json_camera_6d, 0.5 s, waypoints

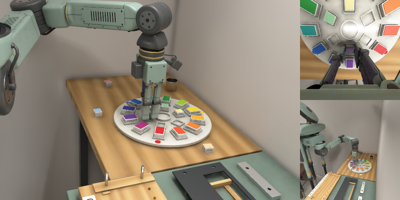R -7 26 865, -7 90 44, 38 43 -82, 24. Camera 438, 8 -90 -43
{"arm": {"position": [-0.007, 0.026, 0.865], "rotation": [0.924, -0.109, 0.368, 0.377, 0.431, -0.820], "gripper": 0.024}}

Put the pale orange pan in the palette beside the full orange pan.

{"arm": {"position": [0.052, 0.026, 0.817], "rotation": [0.947, -0.076, 0.314, 0.314, 0.434, -0.844], "gripper": 0.032}}
